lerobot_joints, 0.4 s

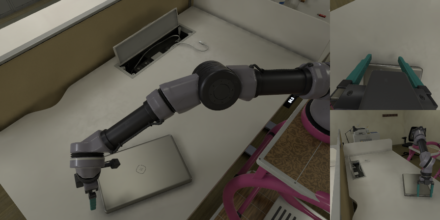R joints -47 77 27 42 -48 63 -13, 686 606 44, 9 18 -98, 89 -45 0, 80. Camera 267 671 922, 43 -45 -79, -74 -68 -2
{"j1.pos": -46.9, "j2.pos": 77.0, "j3.pos": 27.5, "j4.pos": 42.4, "j5.pos": -47.5, "j6.pos": 62.7, "j7.pos": -13.0, "grip.pos": 100}

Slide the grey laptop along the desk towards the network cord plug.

{"j1.pos": -44.2, "j2.pos": 74.8, "j3.pos": 28.9, "j4.pos": 52.4, "j5.pos": -49.2, "j6.pos": 55.7, "j7.pos": -8.2, "grip.pos": 100}
